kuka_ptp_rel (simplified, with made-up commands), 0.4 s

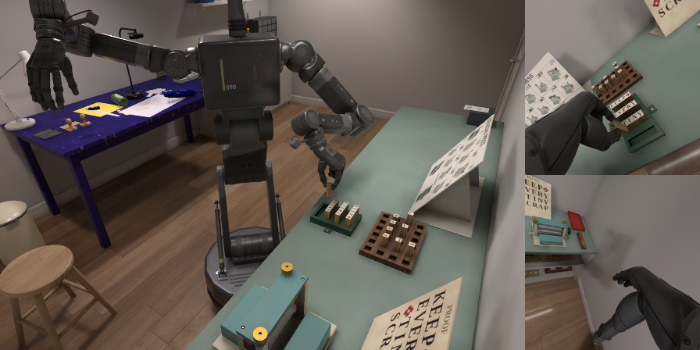R joints 10 107 15 101 102 -74 15, 394 -464 480, 0 0 -100, 100 0 0, 96, tips 15 -12 123, 21 106 124, 4 106 125, -13 107 122, -28 104 102. L joints 27 41 -47 125 11 -115 93, 382 249 124, 0 1 -100, -67 -74 -1, 4, tips 15 -33 124, 16 -59 126, 7 -45 62, -10 -42 56, -22 -42 51. Torso joints 382. Base. Camera 1251 -73 722, -85 10 -52, 13 99 -3

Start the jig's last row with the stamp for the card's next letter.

R: PTP_REL {A1 -0.02, A2 0.10, A3 0.08, A4 -0.05, A5 0.09, A6 -0.03, A7 -0.01}
L: PTP_REL {A1 -1.97, A2 2.09, A3 -5.37, A4 -1.02, A5 -1.51, A6 4.51, A7 5.34}
L: GRIP(0.0)
